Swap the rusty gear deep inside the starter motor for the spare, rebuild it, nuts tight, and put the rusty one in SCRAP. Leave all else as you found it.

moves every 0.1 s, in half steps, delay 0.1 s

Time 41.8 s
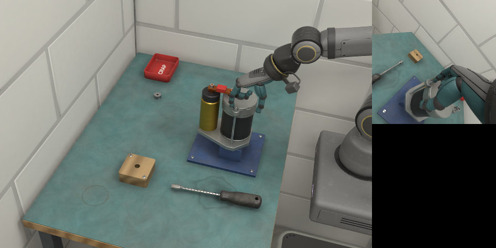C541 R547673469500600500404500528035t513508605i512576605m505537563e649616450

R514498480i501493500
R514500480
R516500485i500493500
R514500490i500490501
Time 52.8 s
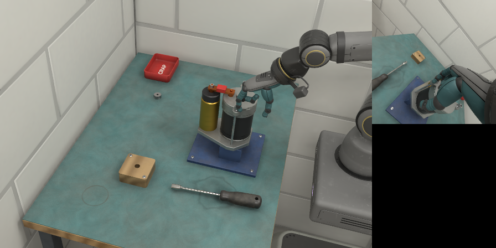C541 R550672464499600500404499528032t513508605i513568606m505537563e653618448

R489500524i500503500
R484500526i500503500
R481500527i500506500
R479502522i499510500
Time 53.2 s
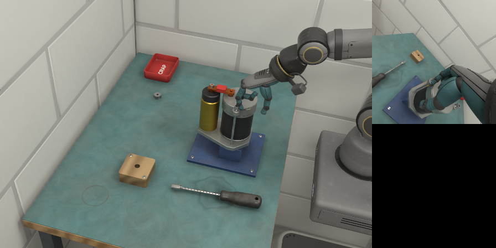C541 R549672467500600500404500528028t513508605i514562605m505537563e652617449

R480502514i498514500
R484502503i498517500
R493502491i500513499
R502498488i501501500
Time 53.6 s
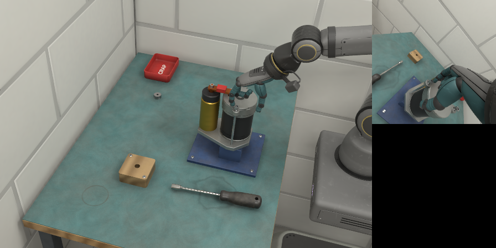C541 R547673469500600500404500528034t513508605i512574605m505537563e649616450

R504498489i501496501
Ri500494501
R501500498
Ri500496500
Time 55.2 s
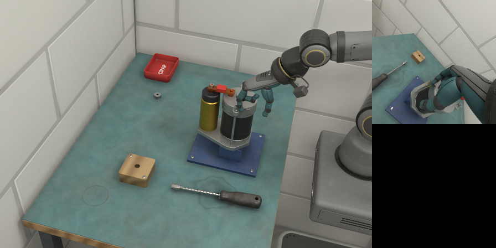C541 R550672465499600500404499528031t513508605i513567605m505537563e653618448

R486500527
R481500527i499506500
R478500524i499510500
R480502514i499513500
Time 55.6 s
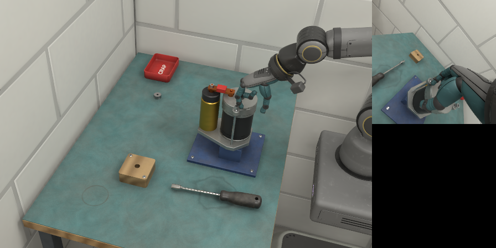C541 R549672468500600500404500528027t513508605i513560605m505537563e652616449

R484502503i499516500
R495502492
R503498486i500499500
Ri501496501e504506489
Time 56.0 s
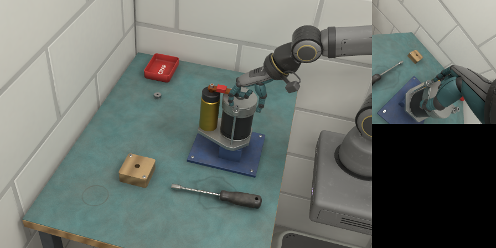C541 R547673468500600500404500528035t513508605i512576605m505537563e649616450

hold
R501500498i500497500
Ri500496500
Ri500495500
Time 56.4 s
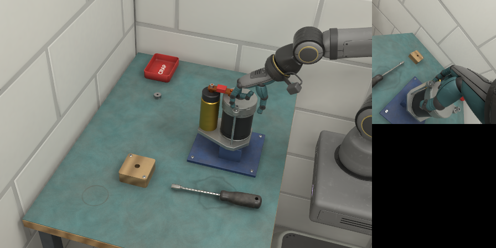C541 R547672467500600500404499528034t513508605i513574605m505537563e650616449

hold
R499500502i501494500
R494500504
R490494505i501493500
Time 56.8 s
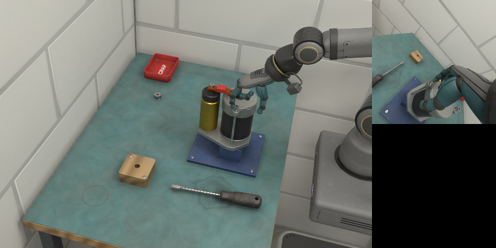C541 R547672467499600500404499528034t513508605i513573605m505537563e650616449

R487476506500508500500i500493500
R486458508500516500500i500494500
R482456513500528500500
R479466516500540500500i500501500
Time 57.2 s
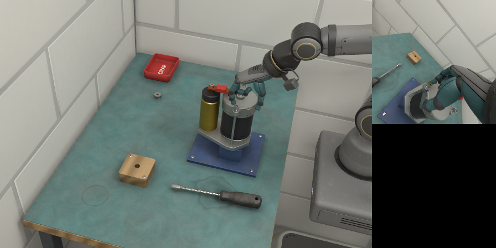C541 R546669468500600500405500533031t513508605i513567605m505537563e649616449

R476478519500548500500i500504500
R476486519500552500500
R475490521500552500500
R475492521500552500500
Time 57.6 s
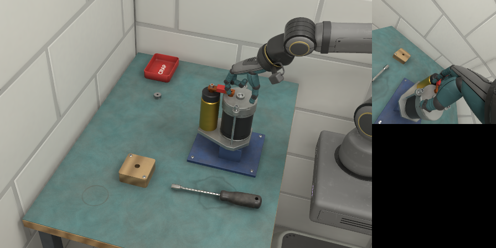C541 R542665470500600500416500555032t513508605i513570605m505537563e644616445

R473494520500554500500
R473494520500554500500
R475494521500554500500e444502490
R475494521500552500500e442504489
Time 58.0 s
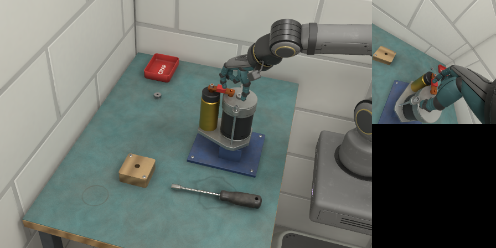C541 R538664473500600500435500576032t513508605i513570605m505537563e636616443

R475496521500552500500
R475498521500552500500
R475498521500554500500
R475498521499554502500
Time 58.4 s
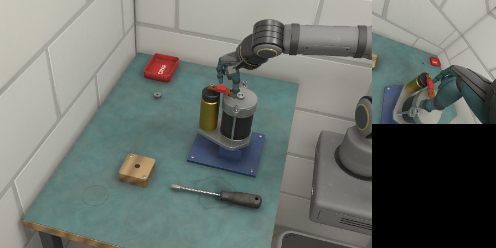C541 R535664476500600500459500591032t513508605i513570605m505537563e627616442

R475498521499554502500
R475500521500554500500
R475500521500552500500
R475502521500552500500
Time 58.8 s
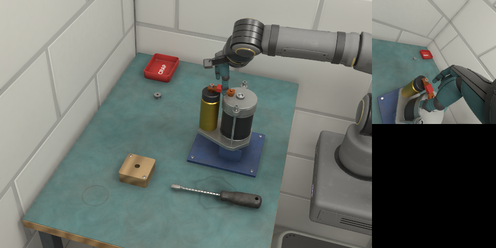C541 R531663478500600500488500599032t513508605i513570605m505537563e616620438

R475502521500552500500
R476506519500552500500
R478516518500544500500
R484526515500536500500
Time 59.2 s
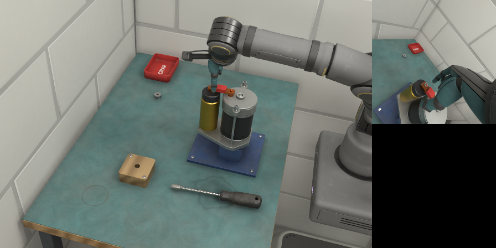C541 R527664481500600500516500599032t513508605i513570605m505537563e603627436

R489524511
hold
hold
hold
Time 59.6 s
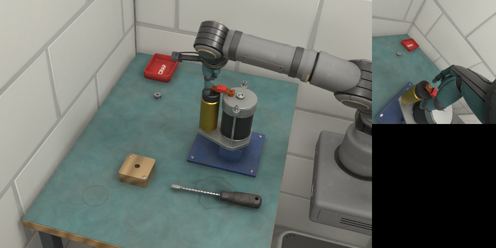C541 R525667483500600500528500596032t513508605i513570605m505537563e596631436

hold
R502508501
R500516500
R500516496
R495512490
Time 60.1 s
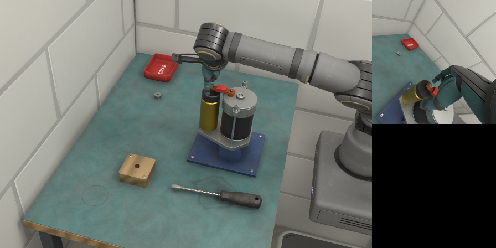C541 R525669482500600500528500596032t513508605i513570605m505537563e596631436

R489506485
R482502480
R480502480
R482502480498500499500
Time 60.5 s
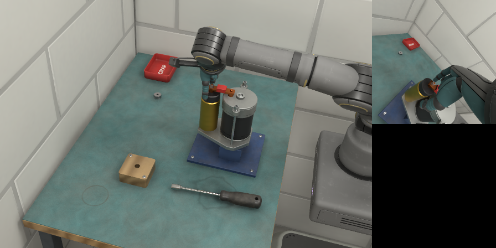C541 R524669480500600501528499596035t513508605i513575605m505537563e595632435

R489502483i500493501
R500502489
R509500499i499498500
R517500506i500501500
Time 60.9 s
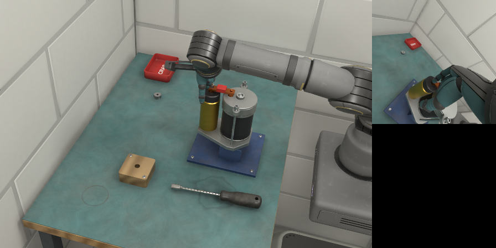C541 R522670478500600500528500596032t513508605i513569606m505537563e593634435

R521498512
R523498517
R524496522i499504500
R521498523i499508500
